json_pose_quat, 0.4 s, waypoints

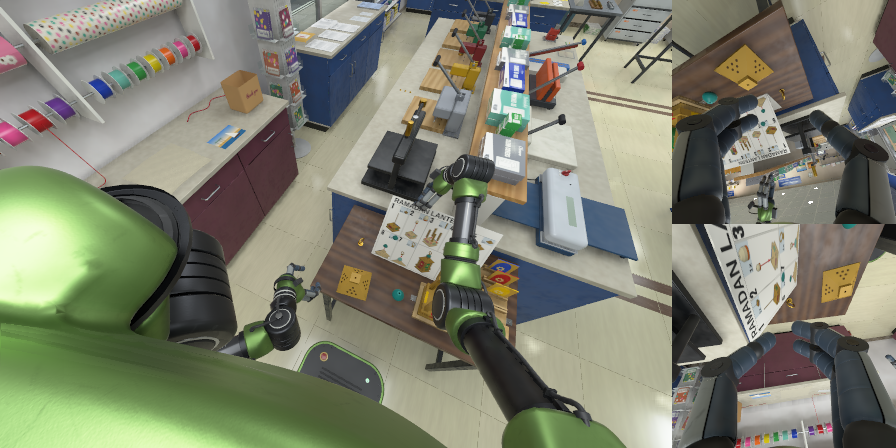R 691 -18 350, -11 34 -94, -99 -4 10, 17, tips 0 -17 146, 12 17 146, -12 17 147. L 300 230 254, 64 -6 -77, 42 86 28, 55, tips 0 37 145, 12 -36 147, -12 -36 146. Base. Camera 97 32 984, 50 24 -83, 43 -90 0
{"right": {"position": [0.691, -0.018, 0.350], "rotation": [0.084, -0.702, 0.689, 0.159], "gripper": 0.017, "thumb": [0.000, -0.017, 0.146], "index": [0.012, 0.017, 0.146], "middle": [-0.012, 0.017, 0.147]}, "left": {"position": [0.300, 0.230, 0.254], "rotation": [0.335, 0.253, 0.906, 0.061], "gripper": 0.055, "thumb": [0.000, 0.037, 0.145], "index": [0.012, -0.036, 0.147], "middle": [-0.012, -0.036, 0.146]}, "base": [0.000, 0.000, 0.000]}

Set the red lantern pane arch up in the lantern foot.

{"right": {"position": [0.690, -0.017, 0.350], "index": [0.012, 0.016, 0.146]}, "left": {"position": [0.301, 0.231, 0.254], "middle": [-0.012, -0.035, 0.146]}, "base": [0.000, -0.034, 0.000]}
